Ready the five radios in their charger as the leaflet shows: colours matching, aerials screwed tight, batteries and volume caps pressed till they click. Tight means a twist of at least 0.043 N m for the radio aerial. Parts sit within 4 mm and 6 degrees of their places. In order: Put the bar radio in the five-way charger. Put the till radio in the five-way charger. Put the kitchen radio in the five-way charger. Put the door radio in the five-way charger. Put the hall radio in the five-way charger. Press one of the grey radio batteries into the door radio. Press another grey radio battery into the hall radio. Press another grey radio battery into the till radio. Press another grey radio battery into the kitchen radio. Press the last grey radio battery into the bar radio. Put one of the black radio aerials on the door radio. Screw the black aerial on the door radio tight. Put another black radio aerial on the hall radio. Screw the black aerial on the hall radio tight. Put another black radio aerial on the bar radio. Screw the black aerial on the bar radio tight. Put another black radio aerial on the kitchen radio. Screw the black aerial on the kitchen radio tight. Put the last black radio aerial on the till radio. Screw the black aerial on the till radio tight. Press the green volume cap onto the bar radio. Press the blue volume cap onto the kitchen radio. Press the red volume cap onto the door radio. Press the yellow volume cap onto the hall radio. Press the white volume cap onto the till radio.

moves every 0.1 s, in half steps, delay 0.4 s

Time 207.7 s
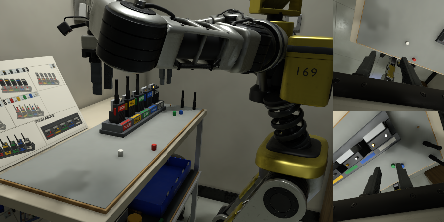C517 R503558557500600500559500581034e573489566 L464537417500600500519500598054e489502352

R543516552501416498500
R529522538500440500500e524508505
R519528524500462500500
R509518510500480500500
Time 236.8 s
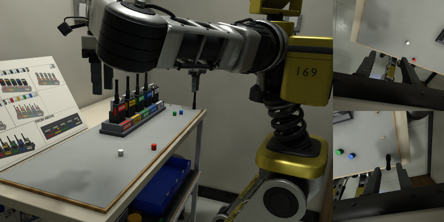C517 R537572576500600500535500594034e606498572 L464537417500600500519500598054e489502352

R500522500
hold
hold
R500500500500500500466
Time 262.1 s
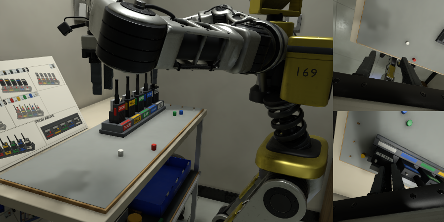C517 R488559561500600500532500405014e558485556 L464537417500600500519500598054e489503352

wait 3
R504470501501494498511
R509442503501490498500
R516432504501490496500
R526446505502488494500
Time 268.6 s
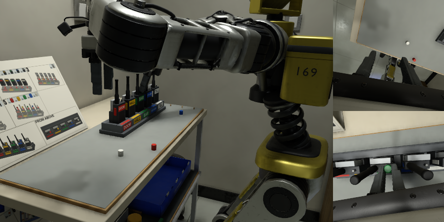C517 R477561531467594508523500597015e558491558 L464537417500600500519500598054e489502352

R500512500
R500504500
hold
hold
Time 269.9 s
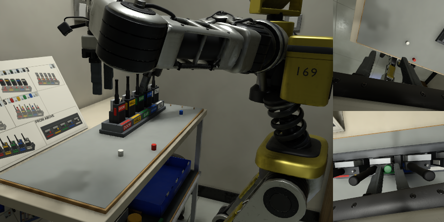C517 R477562531466594508523500597021e558491558 L464537417500600500519500598054e489502352

R539458493
R547454494
R549470501501498498500
R550496514501496498500
R555524531500494500500
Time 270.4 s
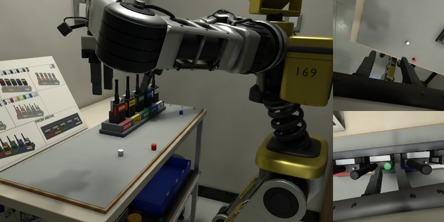C517 R480559530466594508523500597034e559490558 L464537417500600500520500598054e489503352

R566546546500492500500
R576560554500492500500
R580564555498492499500
R580564555498490499500e590536527
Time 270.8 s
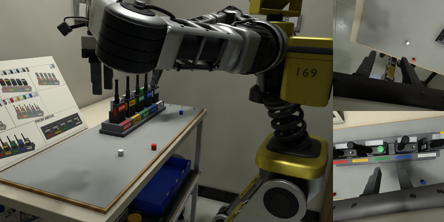C517 R490555531466594508521500598034e568486562 L464537417500600500520500598054e488503352

R578562554501490498500e586528517
R571560550501492498500e577532511
R551554536500494500500e557538506
R530546522e537536503
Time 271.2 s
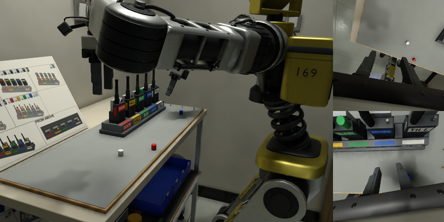C517 R509569544466594505514500599034e590495571 L464537417500600500519500598054e489502352

R513530511e516522502
R503508503
hold
hold
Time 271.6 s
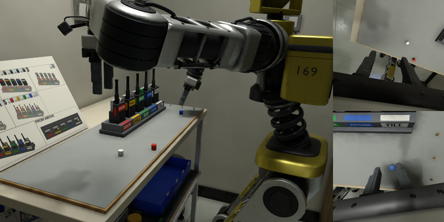C517 R520580552466594503510500600034e601500573 L464537417500600500520500598054e489502352

R500516500
R500532500
R500536500
R500526500
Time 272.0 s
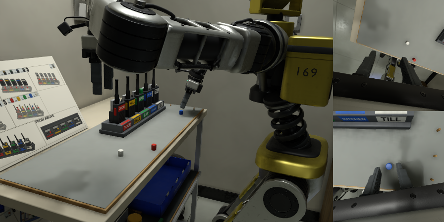C517 R521582552466594503510500600034e603503573 L464537417500600500519500598054e489502352

R500514500
hold
hold
R500500500500500500466
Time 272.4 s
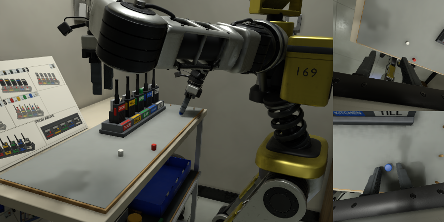C517 R521588552466594503510500600034e601505573 L464537417500600500519500598054e489502352

hold
hold
hold
hold
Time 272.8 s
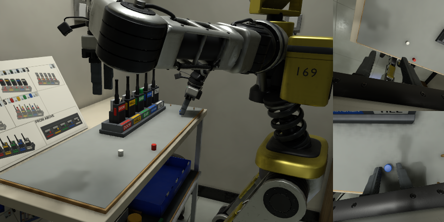C517 R521589552466594503510500600022e601506573 L464537417500600500519500598054e489502352

hold
R488476498
R476452495500502500500
R461434490500506500500
R448426485500508500500e457464495
R440420484501508498500
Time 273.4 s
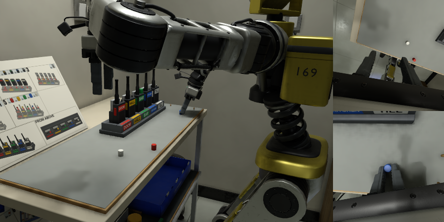C517 R521589552466594503510500599015e601506573 L464537417500600500519500598054e489502352

R438416484501508498500
R440416484500510500500
R442422485499510502500
R447436489500506500500
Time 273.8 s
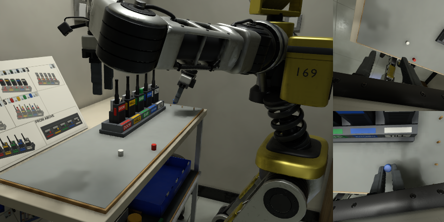C517 R512574550466594505514500599015e595500573 L464537417500600500520500598054e488503352

R453454493500504500500
R452480502
R452502510501502503500
R454518515e462502488
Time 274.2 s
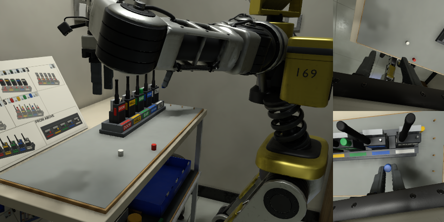C517 R499557547467594507521500598015e584493570 L464537417500600500519500598054e488503352

R460520515
R476512508500500500500
hold
R500500500
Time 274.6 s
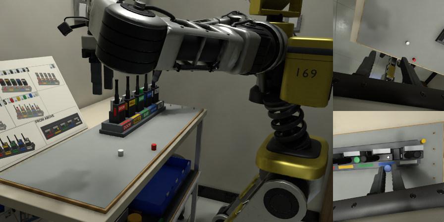C517 R488554548466594508523500597015e575491567 L464537417500600500520500598054e488503352

R502500501
hold
R500506500500502500500
R500512500
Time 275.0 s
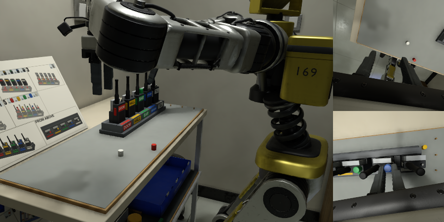C517 R484556549467594508523500597015e570491565 L464537417500600500519500598054e489502352

R503516499
R503518499
R500516500
R499514502
R500514500
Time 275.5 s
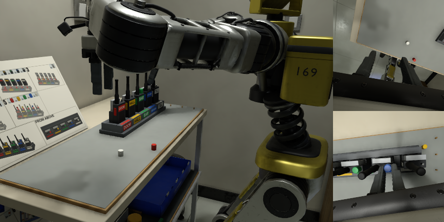C517 R484557549467594508524500597015e570492565 L464537417500600500519500598054e489502352

R500516500
R500516500
R500520500
R499520502
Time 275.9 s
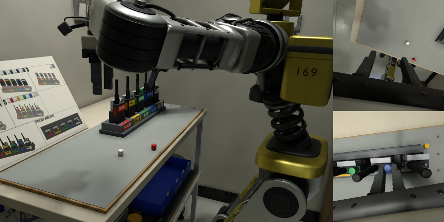C517 R484560549467594508523500597015e570493566 L464537417500600500519500598054e489502352

R499518502
R500510500
R500504500
R500502500
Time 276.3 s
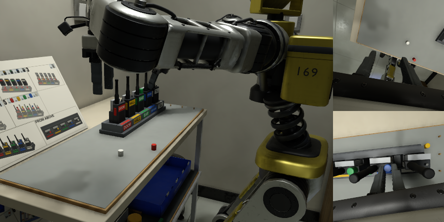C517 R484561549466593509524500597015e570494566 L464537417500600500520500598054e489502352

hold
hold
R500502500501500498510
R500502500501500498506
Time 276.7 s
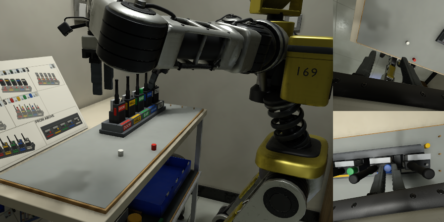C517 R484561549466594508524500597015e570494566 L464537417500600500520500598054e489502352

hold
hold
hold
hold
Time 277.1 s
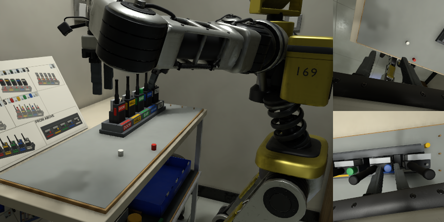C517 R485562549467594508524500597023e570494566 L464537417500600500519500598054e489502352

R500470500
R500438500
R500414500
R500406500
R500418500
R500440500e503474492
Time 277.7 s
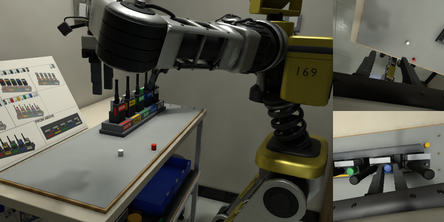C517 R485560549467594508524499597021e570493566 L464537417500600500520500598054e489502352

R499468502e502482494
R500490500
R500500500
hold
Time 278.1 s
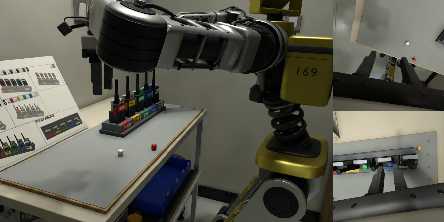C517 R485540549467594508524500597021e572485564 L464537417500600500520500598054e489502352

B500500501
B500500509
B500500525
R499500497 B500500543
R497500497 L500500496 B500500556
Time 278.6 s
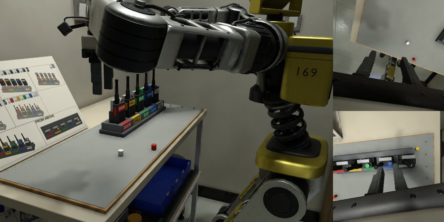C517 R485537549467594508524500597021e572484564 L464537417500600500519500598054e489502352

B500500564
L501500498 B500500566
B500500563
R500500500 B500500554
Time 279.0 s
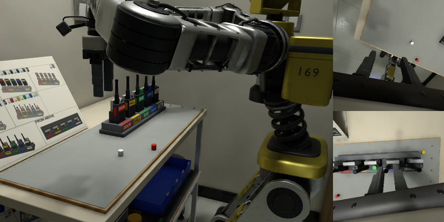C517 R478537542467594506517500599021e564484563 L466537409500600500513500599054e495502346

B500500540
B500500523
R501500503 L499500504
hold
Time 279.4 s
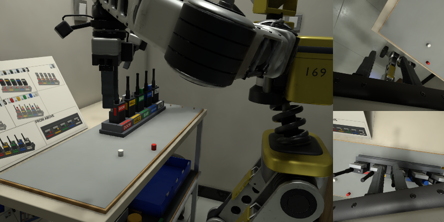C517 R460537520466594500498500600021e541484557 L475537387500600500493500600054e516503331

R501500503
hold
hold
hold
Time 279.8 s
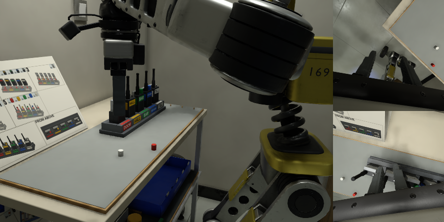C517 R455537510466594497490499599021e532484553 L480537378500600501485499599054e525503326

R517500476500500500513
R535500451500498500500
R550502429
R557510421500498500500
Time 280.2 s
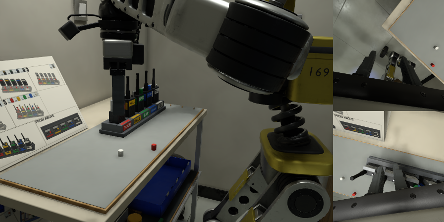C517 R455537511466594497490500599021e533484554 L480537379500600500486500599054e525502326

R557530421500496500500
R552550428
R552568429
R552574428500498500500e466510466
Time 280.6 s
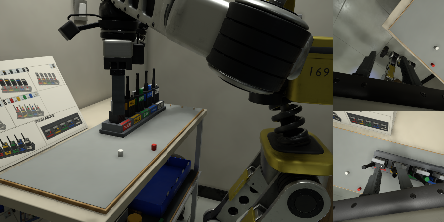C517 R463537499466594497489499599034e533482553 L480537379500600500486500599054e525502326

R553576426498496499500e462510458
R552576428e457520450
R554576428500498500500
R554574428500496500500
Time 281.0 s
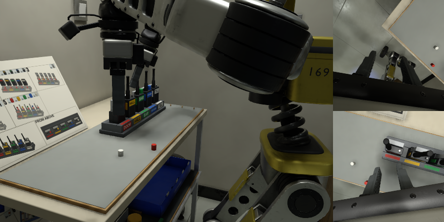C517 R474549483466594496487499599034e528483548 L480537379500600500486500599054e525502326

R552574429
R545570436
R532562454500498500500
R520550473
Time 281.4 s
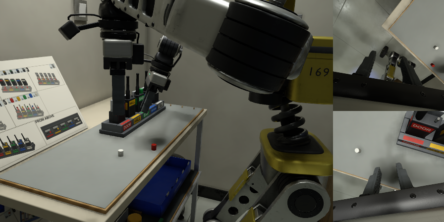C517 R486565467466594496485499599034e519487538 L480537379500600500486500599054e525502326

R510528489
R503510497
hold
hold
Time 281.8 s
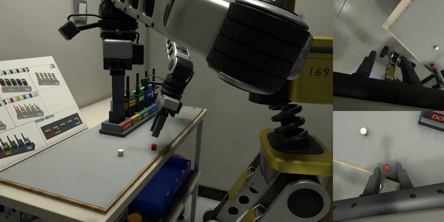C517 R494580456466594495483499599034e510496524 L480537379500600500486500599054e525502326

R500516500e498504493
R501530498498500499500
R499532497
R500526500
